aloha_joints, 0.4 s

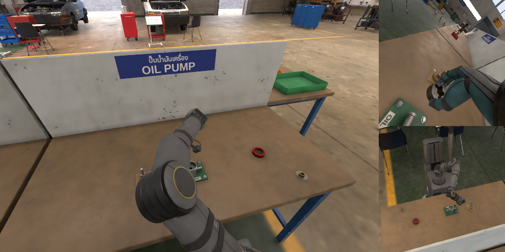R joints 125 -43 104 99 77 91 -120, 466 103 905, 0 0 -100, 10 100 0, 34, tips 13 14 104, 20 60 105, 5 61 105. Torso joints 450. Base. Camera 23 137 1434, 76 -20 -62, -25 -97 0
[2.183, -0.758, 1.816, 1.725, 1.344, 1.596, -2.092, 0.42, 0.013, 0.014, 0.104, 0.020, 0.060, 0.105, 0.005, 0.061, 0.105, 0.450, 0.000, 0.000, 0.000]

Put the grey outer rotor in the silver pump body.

[2.476, -0.827, 1.872, 1.598, 1.279, 1.776, -2.323, 0.24, 0.014, 0.027, 0.102, 0.019, 0.052, 0.103, 0.005, 0.055, 0.103, 0.450, 0.000, 0.000, 0.000]
